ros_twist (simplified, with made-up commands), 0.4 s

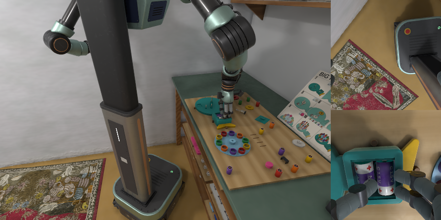R 187 -428 69, 0 0 -100, -76 -65 0, 20, tips 0 -19 144, 12 18 146, -12 18 146. L 159 281 111, 0 0 -100, -17 -99 0, 126, tips 0 75 145, 12 -74 147, -12 -74 147. Base. Camera -622 -605 608, 70 47 -54, 53 -84 -4

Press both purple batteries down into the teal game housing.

right_twist: {linear: {x: 0.000, y: 0.000, z: 0.003}, angular: {x: 0.00, y: 0.00, z: 0.00}}
right_gripper: {position: 0.024}
right_thumb: {thumb_x: 0.000, thumb_y: 0.002, thumb_z: 0.003}
right_index: {index_x: 0.000, index_y: -0.003, index_z: 0.003}
right_middle: {middle_x: 0.000, middle_y: -0.003, middle_z: 0.003}
left_twist: {linear: {x: 0.000, y: 0.000, z: 0.000}, angular: {x: 0.00, y: 0.00, z: 0.00}}
left_gripper: {position: 0.126}
left_thumb: {thumb_x: 0.000, thumb_y: 0.000, thumb_z: 0.000}
left_index: {index_x: 0.000, index_y: 0.000, index_z: 0.000}
left_middle: {middle_x: 0.000, middle_y: 0.000, middle_z: 0.000}
cmd_vel: {linear: {x: 0.000, y: 0.000}, angular: {z: 0.000}}
